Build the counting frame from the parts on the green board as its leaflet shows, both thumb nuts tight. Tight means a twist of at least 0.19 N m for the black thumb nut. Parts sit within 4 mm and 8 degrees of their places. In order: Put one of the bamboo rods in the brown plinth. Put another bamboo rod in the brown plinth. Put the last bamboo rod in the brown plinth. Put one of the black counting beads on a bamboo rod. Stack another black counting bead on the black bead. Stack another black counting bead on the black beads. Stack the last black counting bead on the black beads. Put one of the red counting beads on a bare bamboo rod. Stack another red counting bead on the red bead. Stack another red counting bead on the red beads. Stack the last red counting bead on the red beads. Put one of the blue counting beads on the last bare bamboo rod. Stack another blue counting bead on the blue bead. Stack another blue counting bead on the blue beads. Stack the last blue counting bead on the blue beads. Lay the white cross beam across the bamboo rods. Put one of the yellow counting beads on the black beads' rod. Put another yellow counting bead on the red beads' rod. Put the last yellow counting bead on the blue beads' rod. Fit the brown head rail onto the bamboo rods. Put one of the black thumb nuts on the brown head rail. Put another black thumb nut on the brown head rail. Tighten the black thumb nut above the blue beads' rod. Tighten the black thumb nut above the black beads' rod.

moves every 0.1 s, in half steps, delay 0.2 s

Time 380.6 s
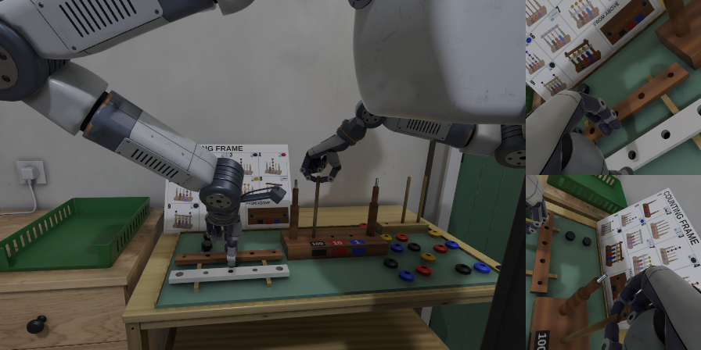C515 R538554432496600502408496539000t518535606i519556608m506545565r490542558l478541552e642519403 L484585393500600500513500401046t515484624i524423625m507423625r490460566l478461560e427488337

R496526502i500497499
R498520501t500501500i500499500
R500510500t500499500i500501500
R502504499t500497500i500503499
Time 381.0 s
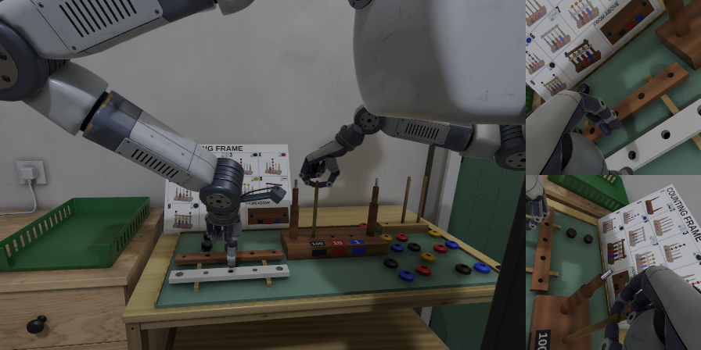C515 R537558433496600502408496539000t518535606i519556608m506545565r490542558l478541552e641521402 L484585393500600500513500401046t515484624i524423625m507423625r490460566l478461560e427488337

Rt500495500i500505499
Rt500491501i499510500m500499504r500500502l500499502
Rt500495500m500499507l501498503
Ri499505500m500499507r500499506l501499505
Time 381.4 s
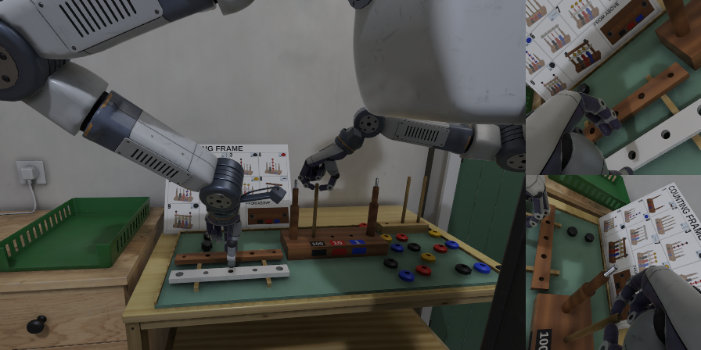C515 R537559433496600502408496539005t518532606i519559607m506545565r490542558l478541552e641521401 L484585393500600500513500401046t515484624i524423625m507423625r490460566l478461560e427488337

Rm500500505
R513498509r500499505l500500503
R536496525m500500502r500500502l500500502
R564492540499500498500r500500502
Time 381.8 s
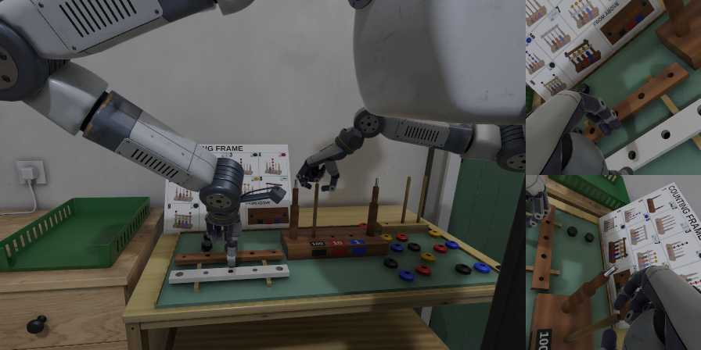C515 R538559433496600502408496539013t518527606i518567607m506543573r490541564l479539558e642521401 L484585393500600500513500401046t515484624i524423625m507423625r490460566l478461560e427488337

R584490550
R598490555
R601492553499500498500
R604492550
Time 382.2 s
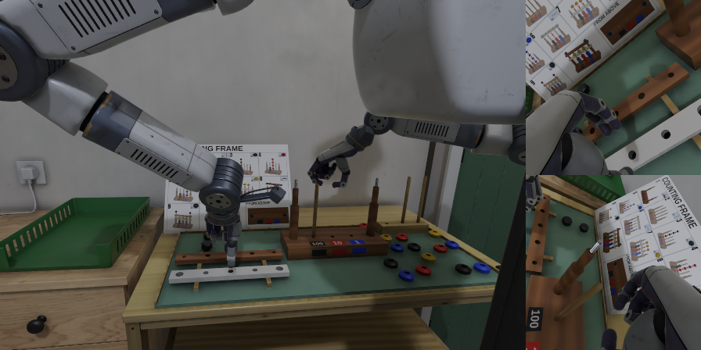C515 R551558441497600502408497539013t518527606i518567607m506543574r490541566l479539559e653515401 L484585393500600500513500401046t515484624i524423625m507423625r490460566l478461560e427488337

R607492546
R607492542497500499500
R610492540
R609494536499498498500
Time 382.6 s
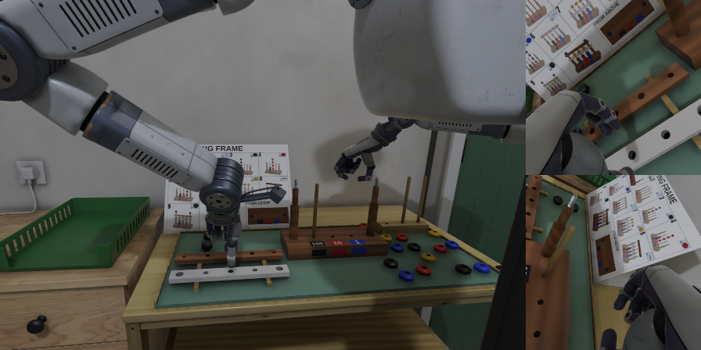C515 R569556450498600502408497539013t518527606i518567607m506543574r490541566l479539559e664509399 L484585393500600500513500401046t515484624i524423625m507423625r490460566l478461560e427488337

R611496533
R611496533498500496500e547462477
R611494531e543462479
R601494529
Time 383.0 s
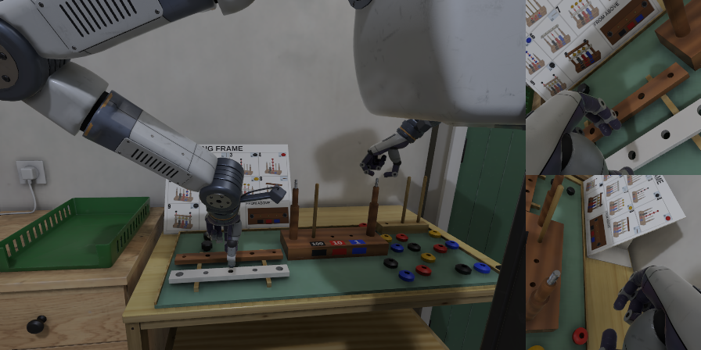C515 R591555457499600501408498538013t518527606i518567607m506543574r490541566l479539559e675502394 L484585393500600500513500401046t515484624i524423625m507423625r490460566l478461560e427488337

R587496524499500498500
R559498516
R529498508
hold
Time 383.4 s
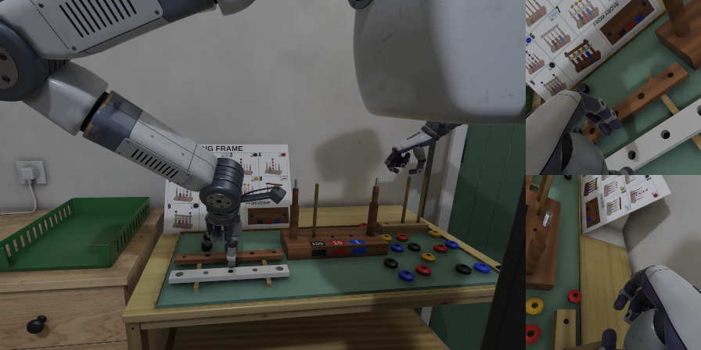C515 R613554463500600500408500538013t518527606i518567607m506543574r490541566l479539559e683496390 L484585393500600500513500401046t515484624i524423625m507423625r490460566l478461560e427488337

hold
R498528501t500502500i500499500
R498550501i500498500m500500499r500500499
R499544498t499504500i500496500m499500500r500499500
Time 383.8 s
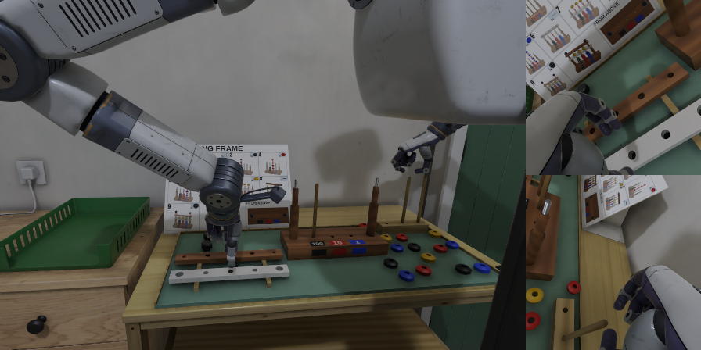C515 R615554464500600500408500538013t518527606i518567607m506543574r490541566l479539559e683495390 L484585393500600500513500401046t515484624i524423625m507423625r490460566l478461560e427488337

R500520500t499504500i500496500
Ri501495500m500500501
Ri500495500
Rt500502500i500495500r500501500
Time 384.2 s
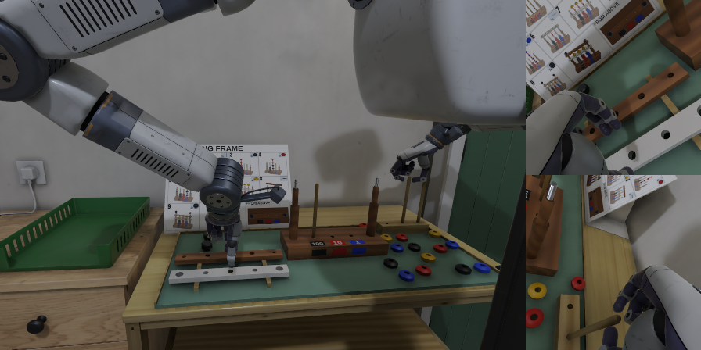C515 R615561464500600500408500538007t517531606i518563608m506543574r490540566l479539559e681499390 L484585393500600500513500401046t515484624i524423625m507423625r490460566l478461560e427488337

Rt500502500i500495500
R500500500t501498500i501495500
Ri501495500
Ri500495500
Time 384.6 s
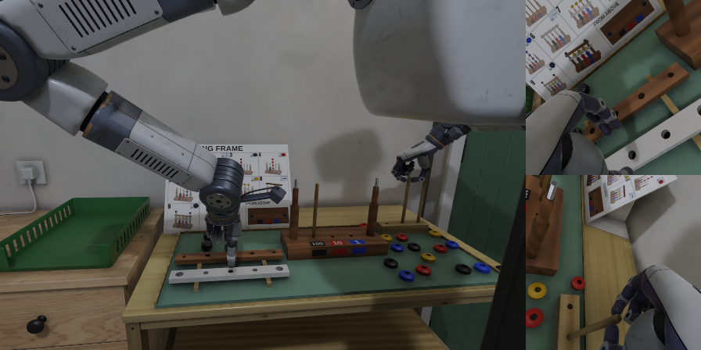C515 R615561464500600500408500538002t517533606i518557608m506543574r490540566l479539559e681499390 L484585393500600500513500401046t515484624i524423625m507423625r490460566l478461560e427488337

Rt500501500i500499499
Rt500505499i500499498m500500498r500500498l500500499
R500486500m500500497r500500497l501500497
R500460500t500503499i501498499m500500497r500500497
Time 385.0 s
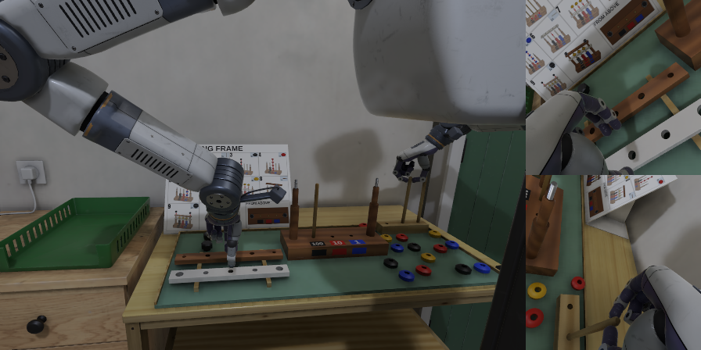C515 R615561464500600500408500538003t518531606i519554608m506543574r490540566l479539559e681499390 L484585393500600500513500401046t515484624i524423625m507423625r490460566l478461560e427488337

R498432501i501497499m500500497r500500497l501500498
R497416499m500500497r500500497l500500498
R483428493i500496498m500500497
R456458483m500500497r500501498l500501498
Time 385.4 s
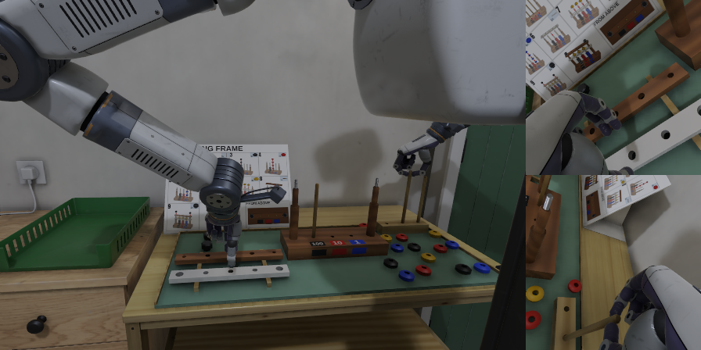C515 R615552464500600500408500538000t518534606i519555608m506543570r490540562l479539556e684494390 L484585393500600500513500401046t515484624i524423625m507423625r490460566l478461560e427488337

R428488470
R408502462501500502500m500501498r500501498
R398504458e474518519
R395506457501500502500r500501499l500500499
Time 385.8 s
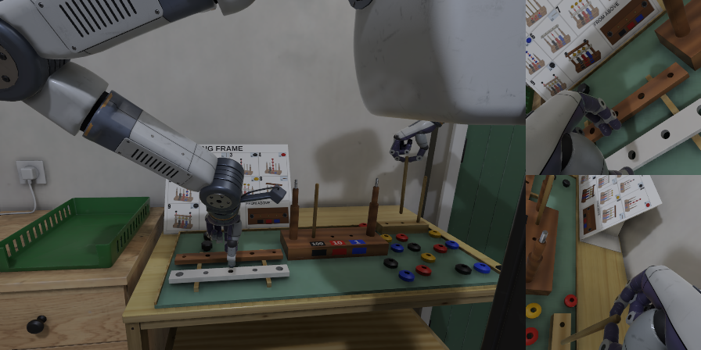C515 R605544460500600500408500538000t518534606i519555608m506543567r490541560l479540554e682495392 L484585393500600500513500401046t515484624i524423625m507423625r490460566l478461560e427488337

R398504458501500502500i501496498
R397506457m500500499
R399506456501500502500
R399508456t500502499r500500499
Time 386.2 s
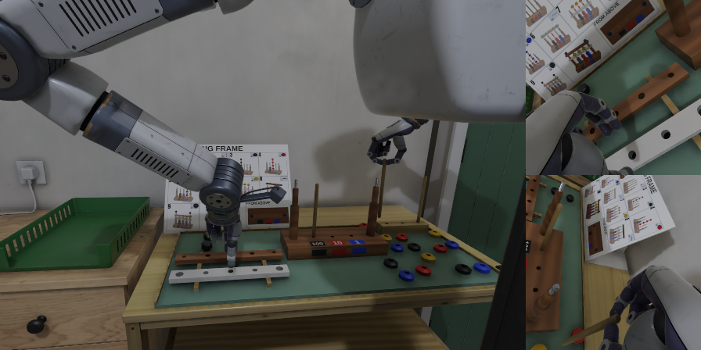C515 R585545451499600501408499538001t518534606i519555608m506544566r490542559l478541553e674500397 L484585393500600500513500401046t515484624i524423625m507423625r490460566l478461560e427488337

R399510451501500502500
R401512448501500502500l500501499
R410512448m500500499
R428512457501500502500
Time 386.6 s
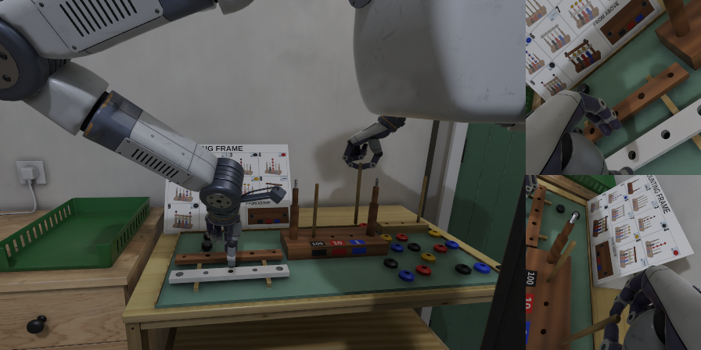C515 R564547442498600501408498538000t518534606i519555608m506544565r490542558l478541553e661508402 L484585393500600500513500401046t515484624i524423625m507423625r490460566l478461560e427488337

R453508472
R478504486
hold
hold
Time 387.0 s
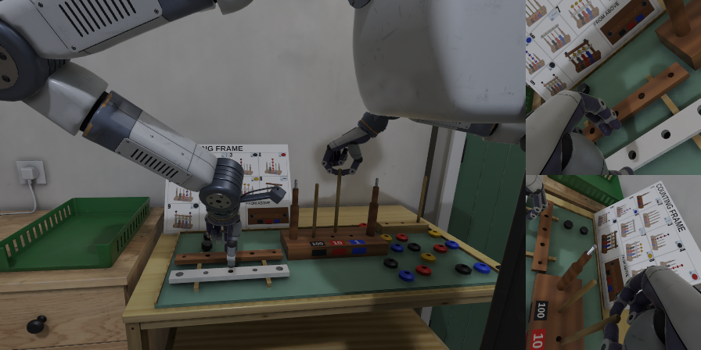C515 R552549435498600501408497538000t518534606i519555608m507544564r490542558l478541552e654513403 L484585393500600500513500401046t515484624i524423625m507423625r490460566l478461560e427488337

hold
hold
R497508499
R497514499
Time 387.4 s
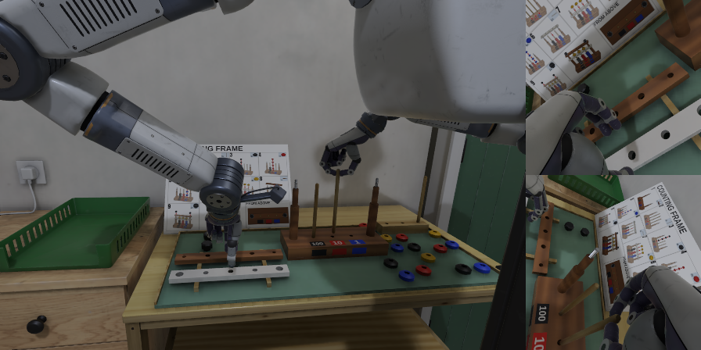C515 R551549434497600501408497538000t518534606i519555608m507544564r490542558l478541552e654513403 L484585393500600500513500401046t515484624i524423625m507423625r490460566l478461560e427488337

R497512499
hold
hold
hold
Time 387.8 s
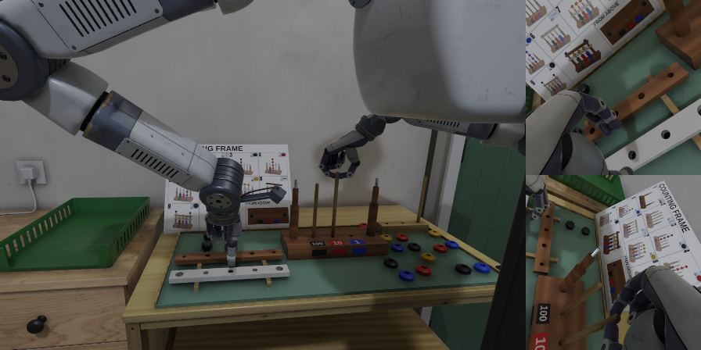C515 R551551434497600501408497538000t518534606i519555608m507544564r490542558l478541552e653514402 L484585393500600500513500401046t515484624i524423625m507423625r490460566l478461560e427488337

R501504502
R501508502
R501512502
R500512500
R500510500
hold
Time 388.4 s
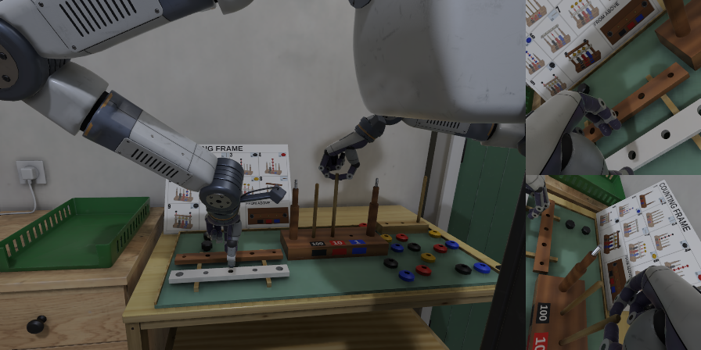C515 R551552434497600501408497538000t518534606i519555608m507544564r490542558l478541552e653514402 L484585393500600500513500401046t515484624i524423625m507423625r490460566l478461560e427488337

hold
hold
R502508499
R504516498
R504524500
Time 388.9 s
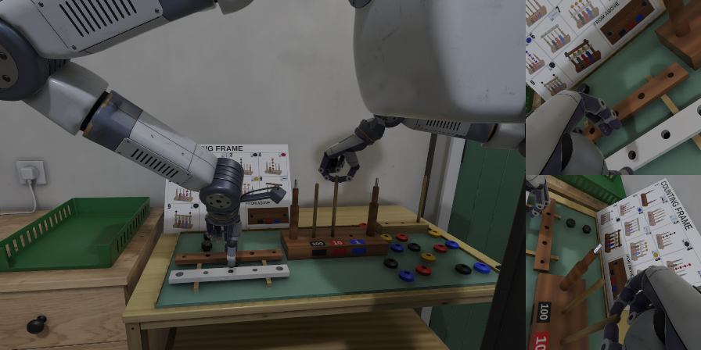C515 R551554434497600501408497538000t518534606i519555608m507544564r490542558l478541552e653515401 L484585393500600500513500401046t515484624i524423625m507423625r490460566l478461560e427488337

R503526501i500497499
R500520500t500501500i500499500
R498510501t500499500i500501500
Rt500496500i500503499
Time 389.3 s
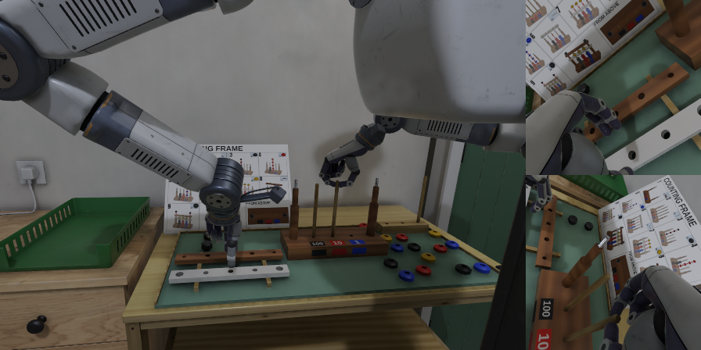C515 R551558434497600501408497538000t518534606i519555608m507544564r490542558l478541552e654516400 L484585393500600500513500401046t515484624i524423625m507423625r490460566l478461560e427488337

R500502500t500494500i500505499
Rt500491501i499512500m500499504r500500502l500499501
Rt500496500i499509500m500500506l501497503
Rt500499500i499505500m500500506r500499506l500499503
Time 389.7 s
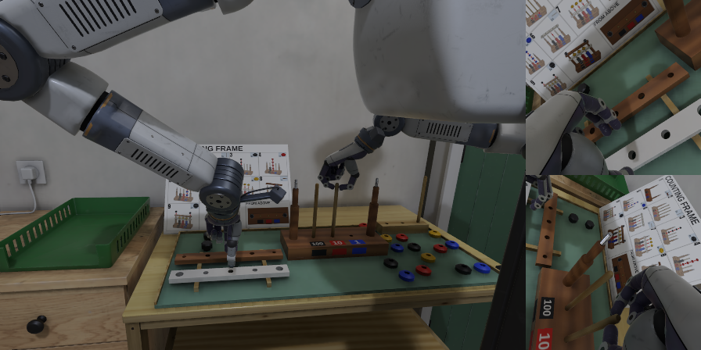C515 R551559434497600501408497538006t518530606i519558608m507544564r490542558l478541552e653516400 L484585393500600500513500401046t515484624i524423625m507423625r490460566l478461560e427488337

R511498513m500500505l500500502
R529494533m500500504r500499505l500500502
R553492554
R576490565499500498500l500500502
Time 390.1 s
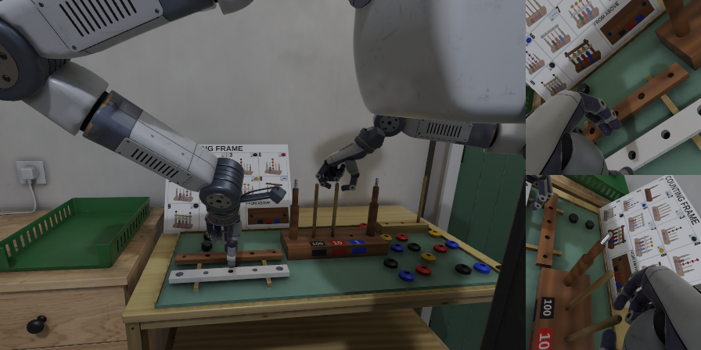C515 R552559435497600501408497538014t518526607i518567608m507544571r490541563l478540555e654516400 L484585393500600500513500401046t515484624i524423625m507423625r490460566l478461560e427488337

R593490564
R602492555l501500502
R608494543l501500502
R612494535499500498500e565456478
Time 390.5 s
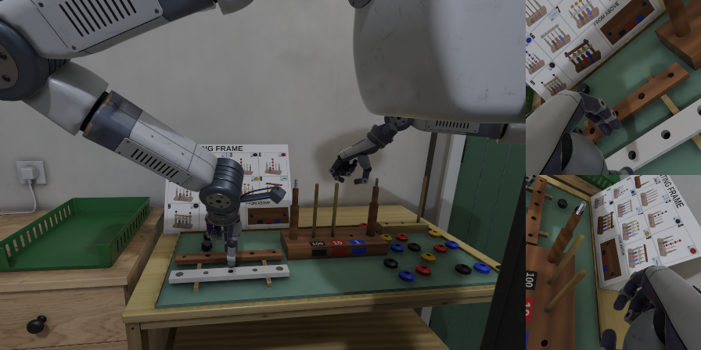C515 R566557447498600501408498538014t518527607i518567608m507544574r490540566l478540557e662510400 L484585393500600500513500401046t515484624i524423625m507423625r490460566l478461560e427488337

R613494532l500500501
R613494532
R612494530
R614494529499500498500
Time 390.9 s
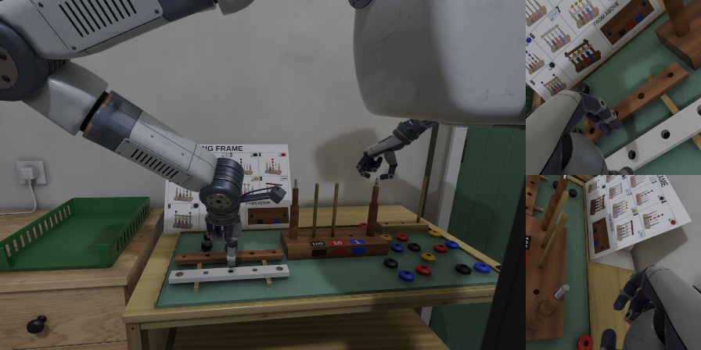C515 R588556455499600501408499538014t518527607i518567608m507544574r490540566l479540559e675501396 L484585393500600500513500401046t515484624i524423625m507423625r490460566l478461560e427488337

R614496529
R613494532
R602496528499500498500
R587496524
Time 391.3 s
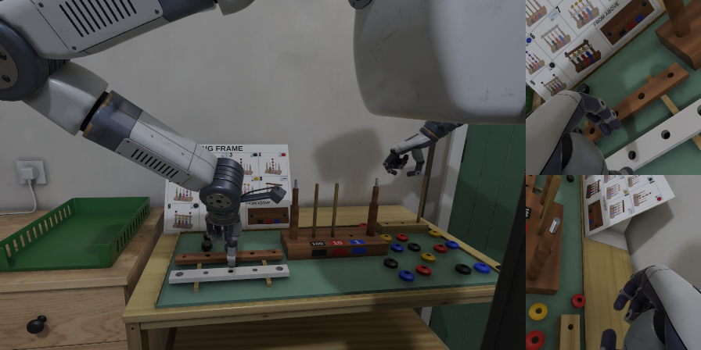C515 R613555461499600501408499538014t518527607i518567608m507544574r490540566l479539559e685494388 L484585393500600500513500401046t515484624i524423625m507423625r490460566l478461560e427488337

R561498517
R530498508
hold
hold
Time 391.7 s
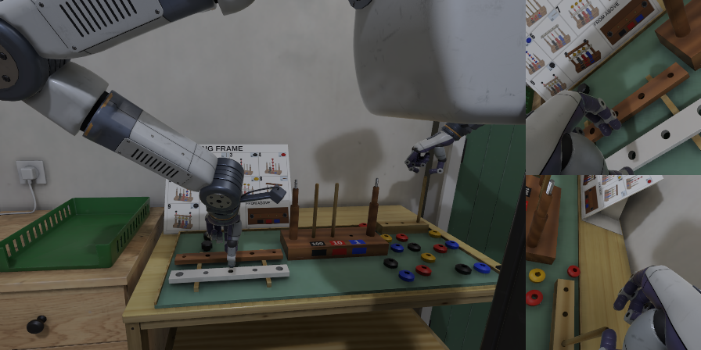C515 R629554466500600501408500538014t518527607i518567608m507544574r490540566l479539559e687492387 L484585393500600500513500401046t515484624i524423625m507423625r490460566l478461560e427488337

hold
R497528499t499502499i500499499
R497550499t499504499i500497499m500500498r500500498l500500498
R499544498t500505500i500495500m500500501r500500501l500499500
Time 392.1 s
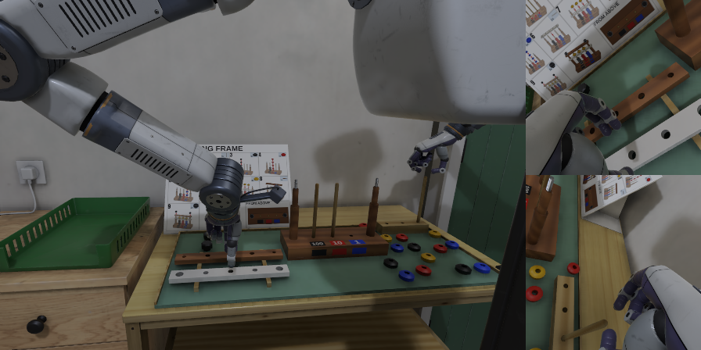C515 R629554466500600500408500538014t518527607i518567608m507544574r490540566l479539559e687492387 L484585393500600500513500401046t515484624i524423625m507423625r490460566l478461560e427488337

R499518503500500500500r500500501l500500501
R500504500i500496501
Rt500502500i500495500
Rt500502500i501495500
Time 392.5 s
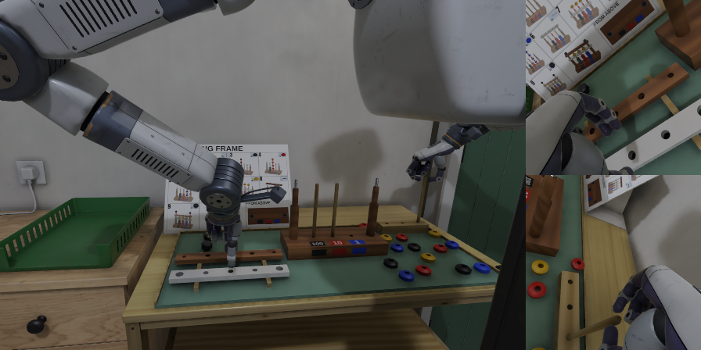C515 R629561466500600500408500538006t518532606i518562608m507544574r490540566l478539560e685495387 L484585393500600500513500401046t515484624i524423625m507423625r490460566l478461560e427488337

Rt500503500i501495500
Rt500503500i501495500
Rt500498500i500499500
Rt500501498i500498498m500500499r500500499l501500499
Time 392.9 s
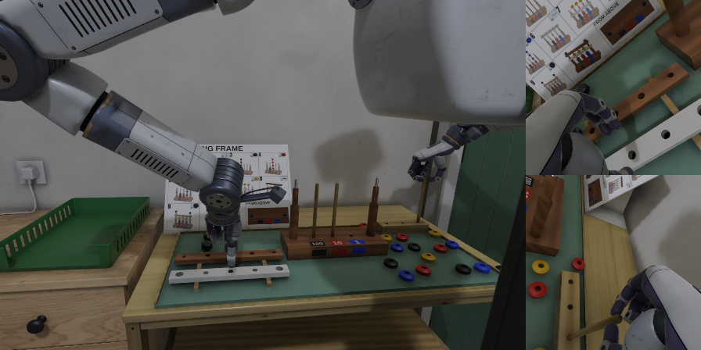C515 R629561466500600500408500538002t518534606i519557608m507544575r490540566l478539560e685495387 L484585393500600500513500401046t515484624i524423625m507423625r490460566l478461560e427488337

Rt500503498i500497498m500500497r500500497l501500497
hold
R500484500t501504499i501497499m500500497r500500497l500500497
R500458500i501496499m500500497r500500497l500500498e510478502
R500430500i501496498m500500497l500500498e516466501
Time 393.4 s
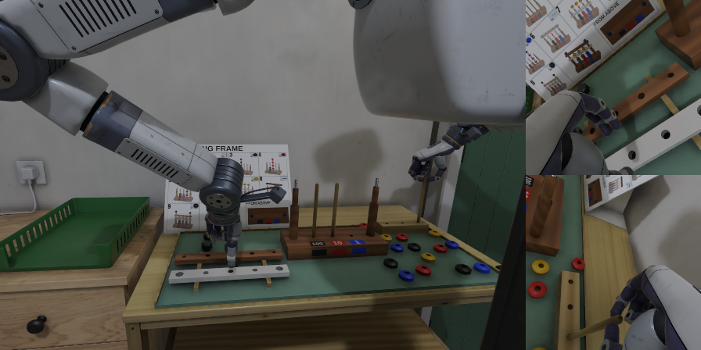C515 R629561466500600500408500538000t517534606i519556608m507544572r490540564l479539557e685495387 L484585393500600500513500401046t515484624i524423625m507423625r490460566l478461560e427488337

R496412500m500500497r500500497l500501498e516462501
R481426493
R453456485m500500497r499501498l500501498
R423488475499500503500
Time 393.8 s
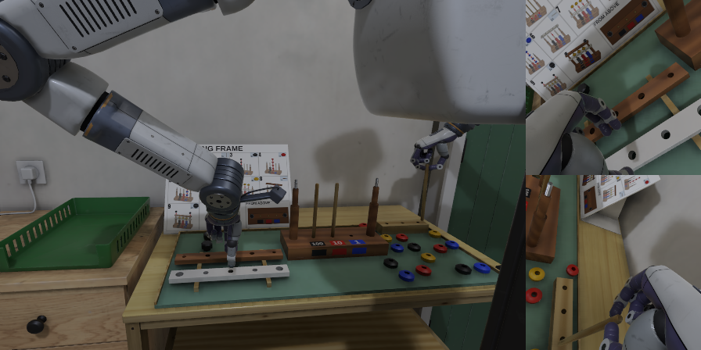C515 R629549466500600500408500538000t518535606i519555608m507544569r491540561l479540555e688490387 L484585393500600500513500401046t515484624i524423625m507423625r490460566l478461560e427488337

R403504469
R395512466i500496498m500501498r500501499l500501499
R391512464501500502500
R391510464
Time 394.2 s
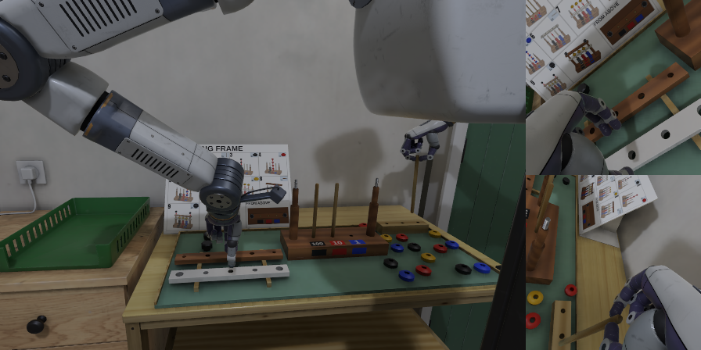C515 R616544461499600500408499538000t518535606i519555608m507544566r490541559l478541553e687490388 L484585393500600500513500401046t515484624i524423625m507423625r490460566l478461560e427488337

R394512465502500504500
R394512465e460530528
R395512462e453530532
R399510456501500502500
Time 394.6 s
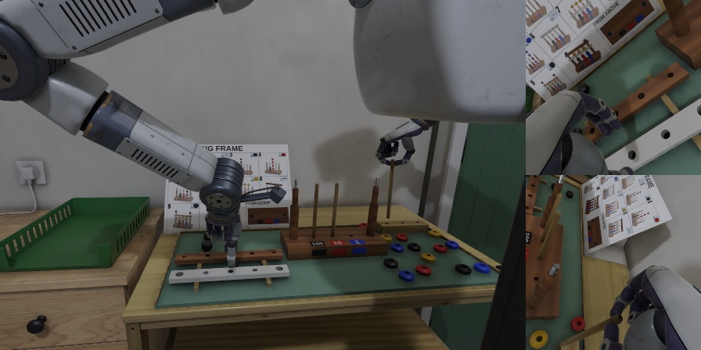C515 R594546454498600501408498538001t518535606i519555608m507545564r490542558l478542552e680496393 L484585393500600500513500401046t515484624i524423625m507423625r490460566l478461560e427488337

R404508444
R420508436501500502500
R441504437
R467504454501500502500
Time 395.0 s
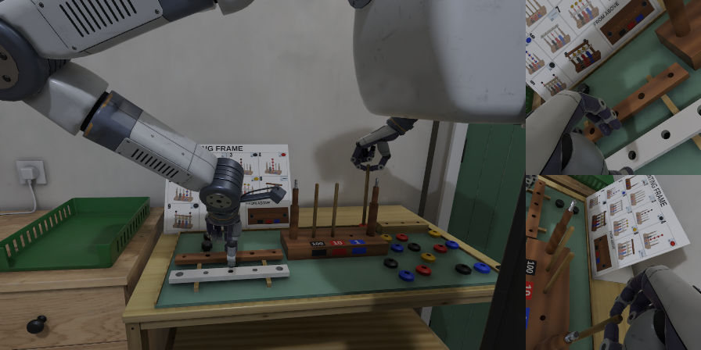C515 R573549445497600501408497538001t518535606i519555608m507545564r490542558l478542552e670503399 L484585393500600500513500401046t515484624i524423625m507423625r490460566l478461560e427488337

R485500478
hold
R500500500
hold
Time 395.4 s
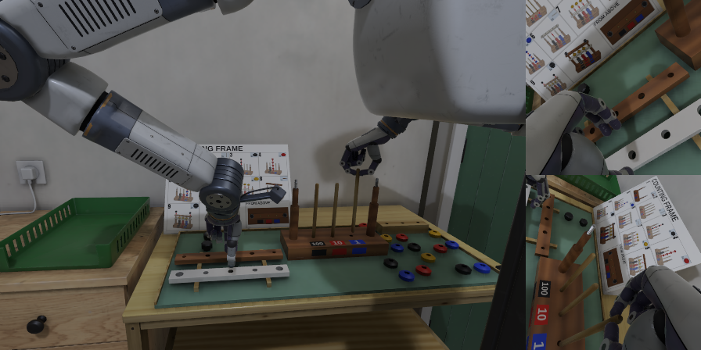C515 R565549436496600502408496538001t518535606i519555608m507545564r490542558l478542552e667507398 L484585393500600500513500401046t515484624i524423625m507423625r490460566l478461560e427488337

R500502500
R498508501
R495514503
hold
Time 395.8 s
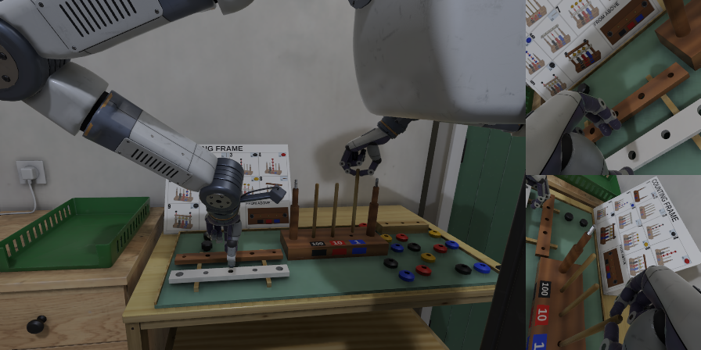C515 R565550436496600502408496538001t518535606i519555608m507545564r490542558l478542552e667507398 L484585393500600500513500401046t515484624i524423625m507423625r490460566l478461560e427488337

R498504501
hold
hold
R500504500
R500508500
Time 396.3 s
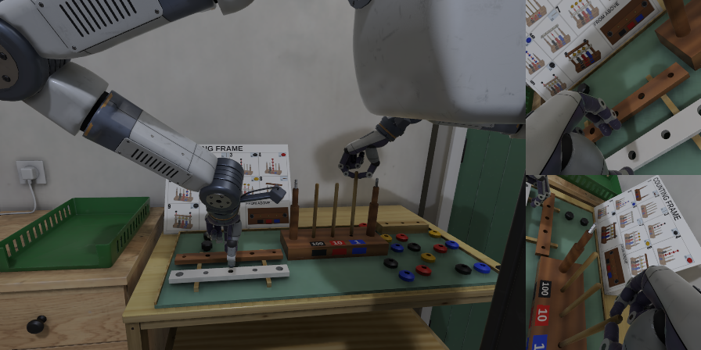C515 R564551436496600501408496538001t518535606i519555608m507545564r490542558l478542552e666508398 L484585393500600500513500401046t515484624i524423625m507423625r490460566l478461560e427488337

R500512500
R500512500
R500510500
hold
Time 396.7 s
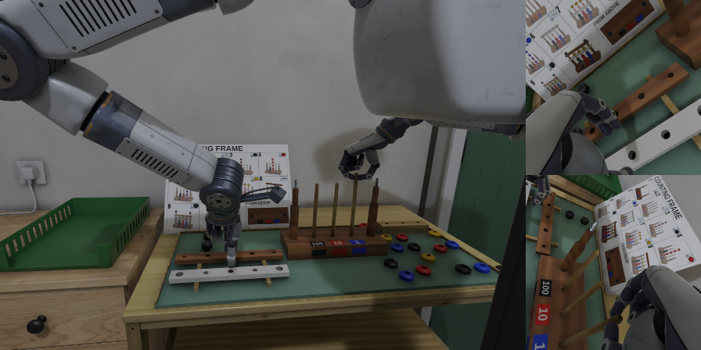C515 R564553436496600502408496538001t518535606i519555608m507545564r490542558l478542552e666509398 L484585393500600500513500401046t515484624i524423625m507423625r490460566l478461560e427488337

hold
hold
R501508497
R505516496
R505524496
